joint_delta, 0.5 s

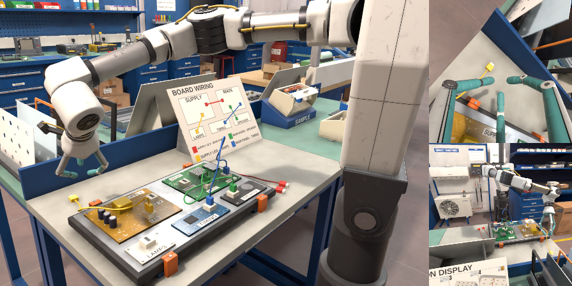R joints 86 1 -106 64 -127 84 -11, 693 4 974, 52 -40 -76, -24 -92 32, 29, tips 0 -21 199, 18 11 199, -18 11 200. Torso joints 481. Base. Camera 35 580 1377, 39 -84 -37, -90 -43 2

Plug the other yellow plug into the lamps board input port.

R450500417496360366498501t500500500i500500500m500500500
